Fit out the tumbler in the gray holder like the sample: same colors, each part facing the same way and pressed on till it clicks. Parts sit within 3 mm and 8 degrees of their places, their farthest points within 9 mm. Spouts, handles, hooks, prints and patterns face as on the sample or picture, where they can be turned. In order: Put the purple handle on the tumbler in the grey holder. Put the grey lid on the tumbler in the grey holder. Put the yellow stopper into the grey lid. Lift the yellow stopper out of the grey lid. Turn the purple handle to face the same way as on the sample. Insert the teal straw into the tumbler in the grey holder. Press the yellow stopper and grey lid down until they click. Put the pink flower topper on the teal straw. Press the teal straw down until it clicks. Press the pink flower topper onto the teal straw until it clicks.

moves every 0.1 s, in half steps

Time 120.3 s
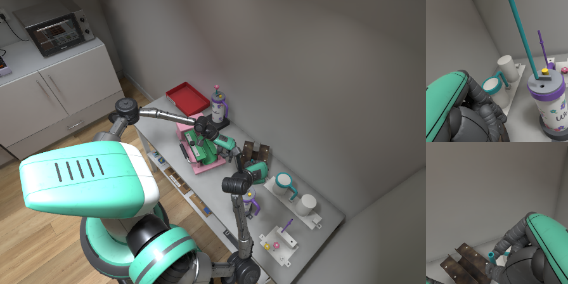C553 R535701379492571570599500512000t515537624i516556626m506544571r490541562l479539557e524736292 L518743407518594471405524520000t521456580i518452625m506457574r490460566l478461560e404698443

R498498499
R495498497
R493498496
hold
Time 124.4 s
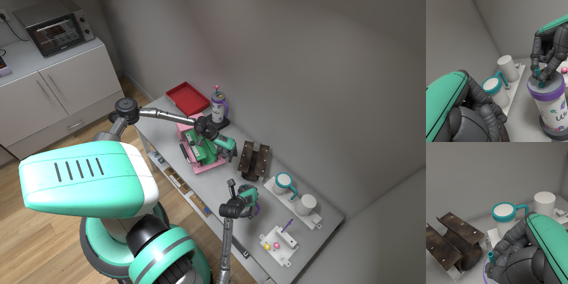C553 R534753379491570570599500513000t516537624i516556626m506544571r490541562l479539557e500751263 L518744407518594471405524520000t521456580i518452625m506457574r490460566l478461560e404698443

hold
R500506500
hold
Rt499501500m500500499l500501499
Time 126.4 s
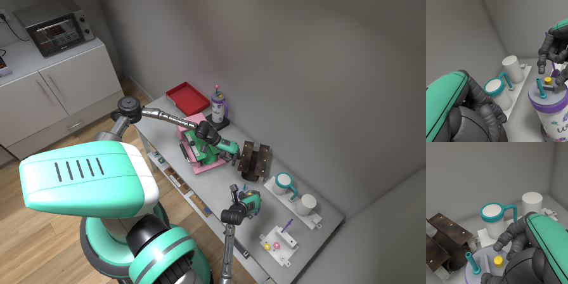C553 R537752371493572569600501510021t515522624i515572625m507544574r490540566l479539560e500747255 L521743402520594473403524511000t521456580i518452625m506457574r490460566l478461560e409695442

R545500425486518503500 L537492438500472500500
R551508419485520502500e501468456 L538492441500472500500
R553522420483522501500e496470460 L533494450501476498500
R551540423480524502500e491480469 L526492460499480497500
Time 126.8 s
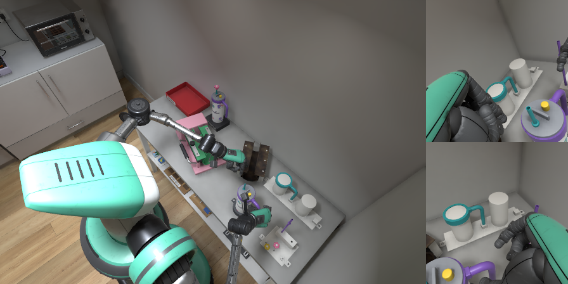C553 R548754353501579561600503494029t515517624i515577625m507544574r490540566l479539560e500741246 L530742388525594478403523491000t521456580i518452625m506457574r490460566l478461560e420695439

R544556431480524502500e484490476 L517494473498486499500
R540568438482524503500e483498485 L509498485500492500500
R537576443483522501500e482504491
R535582446483520501500e484508495 L501500498
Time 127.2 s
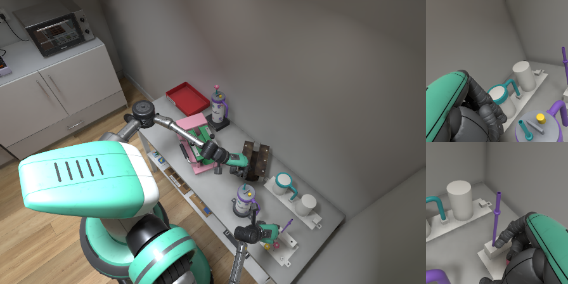C553 R557766340508586551598503479029t515516624i515577625m507544574r490540566l479539560e496740242 L532741384527594479404524485000t521456580i518452625m506457574r490460566l478461560e424696437

R533584450485520502500e486510501
R532584451486518501500e489510503
R532580451487516502500e489508503
R531576453490514501500e491508504
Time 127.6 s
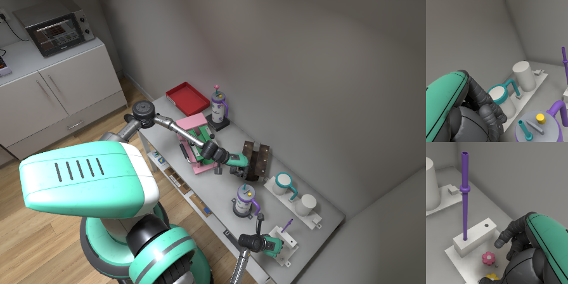C553 R564784329513591540594501466029t515516624i515577625m507544574r490540566l479539560e494742242 L533741384527594480404524485000t521456580i518452625m506457574r490460566l478461560e424697437

R529560456493510500500
R523550465496506500500
R517532475
R509520485
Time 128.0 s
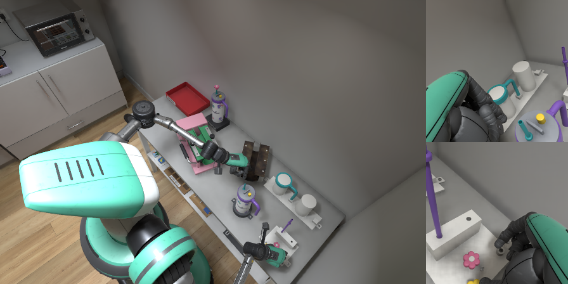C553 R570797321515593535592501460029t515516624i515577625m507544574r490540566l479539560e492742243 L533741384527594480404524485000t521456580i518452625m506457574r490460566l478461560e424696437

R504508493
hold
hold
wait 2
R503504507t500503500i500498500
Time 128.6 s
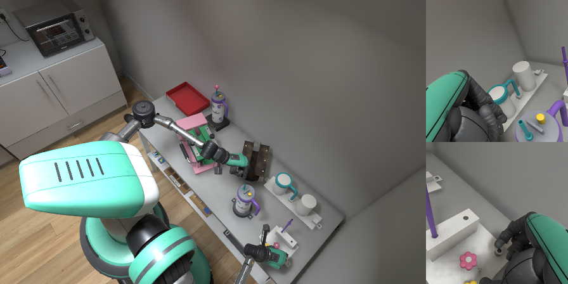C553 R570798320515593535592500460029t515516624i515577625m507544574r490540566l479539560e492742242 L533741384527594480404524485000t521456580i518452625m506457574r490460566l478461560e424696437

R507510516497500501500t500504500
R511518528t500508499i500494500m500499498r500500498l500501498
R514522532t500501500i500500501m500499500r500501500l500501500
R511526528t500504500i500496500r500500499l500500499
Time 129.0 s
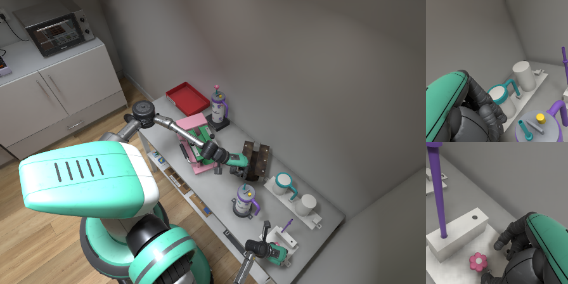C553 R573801325514593534592500460021t515522624i515573625m507543573r490540565l479539559e494746248 L533741384527594480404524485000t521456580i518452625m506457574r490460566l478461560e424696437

R508526519t500497500i500501500r500500501l500500501
R505524510
R501520505
R501512503
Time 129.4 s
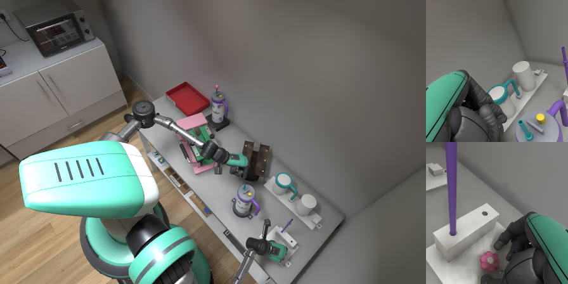C553 R574807327514593534592500460024t515520624i515574625m507543574r490540566l479539559e494749252 L533741384527594480404524485000t521456580i518452625m506457574r490460566l478461560e424696437

hold
hold
Rt500502500i500498500
Rt500505500i500495500
hold
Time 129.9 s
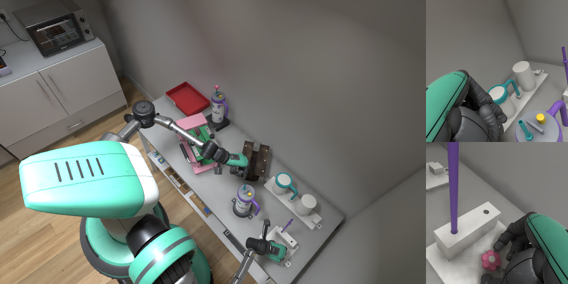C553 R574807328514593534592500460020t515522624i515571625m507543574r490540566l479539560e494749252 L533741384527594480404524485000t521456580i518452625m506457574r490460566l478461560e424696437

Ri500495500
Rt500503500i500495500
hold
Rt500503500i500495500
Rt500501500i500498499
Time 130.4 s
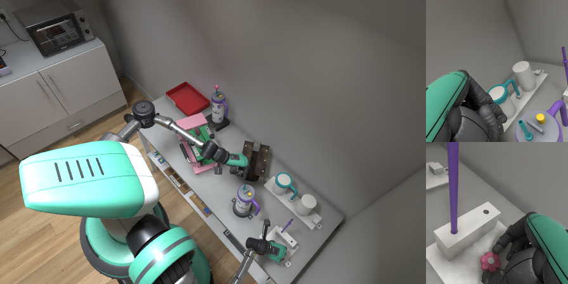C553 R574807328514593534592500460015t515525624i515567626m507543574r490540566l479539560e494749252 L533741384527594480404524485000t521456580i518452625m506457574r490460566l478461560e424696437

Rt500505499i501494498m500501498r500500498l500500498
Rt500504499i500496499m500500497r500500497
Rt500505499i500495499m500500497l501500497
Rt500505499m500500497r500500497
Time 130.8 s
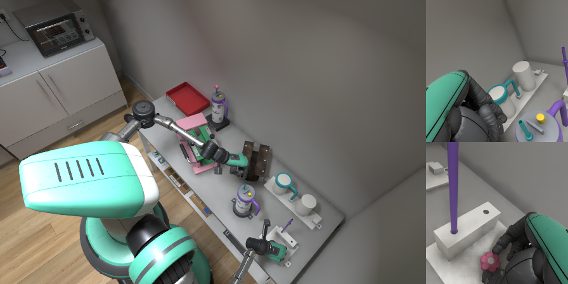C553 R574807328514593534592500460014t515525624i515566625m507543571r490540563l479539557e494749252 L533741384527594480404524485000t521456580i518452625m506457574r490460566l478461560e424696437

Rm500500497r500500497l501501498
Rt500506499i501494499m500500497l500500498
Rm500500497r500501498l500500498
Rm500500497r500501498l500501498
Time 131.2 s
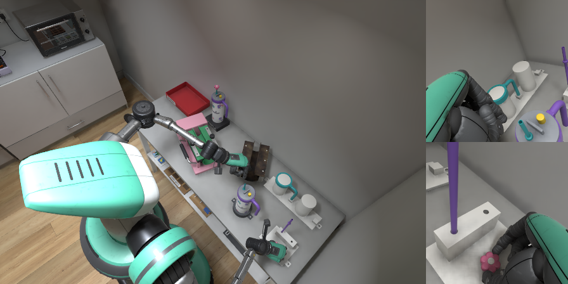C553 R574807328514593534592500460014t515525624i515565625m507544568r490540561l479540555e494749252 L533741384527594480404524485000t521456580i518452625m506457574r490460566l478461560e424696437

R500492500t501507499i501493499m500501498 L500504496
R500480500m500501498r499501498l500501499e508490491 L501508487
R500462500t501508499i501492498l500501499 L502514478499498502500
R499446502r500501498 L501518475
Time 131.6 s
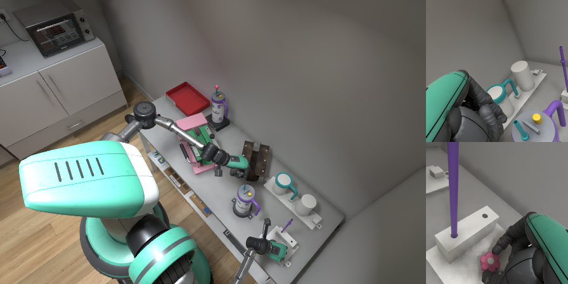C553 R574803328515593534592500460014t515526624i515565626m507545565r490542558l478541553e495747251 L533742382527594479404524484000t521456580i518452625m506457574r490460566l478461560e425698436

R496434502m500500499l500500499 L501522479
R493424508t500509498l500500499 L500524488e508508495
R487414513i501492498m500500499r500501499 L499524495
R485404517t500511497i501490497e521484496 L498524499
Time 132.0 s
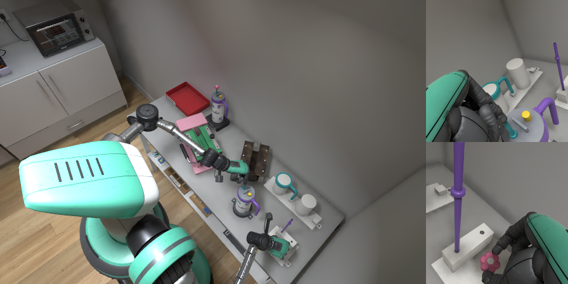C553 R572788329515593534592500460014t515526624i515565625m507545564r490542557l478541552e497745249 L533747379527594479404524484000t521456580i518452624m506457574r490460566l478461560e427700435

R483400520t501512497i502489497m500500499l500500499e527484502 L497530501i499500500
R485398521e530488509 L497540501
R484400523r499500499e530492516 L497546501
R487400522e535492523 L497550501
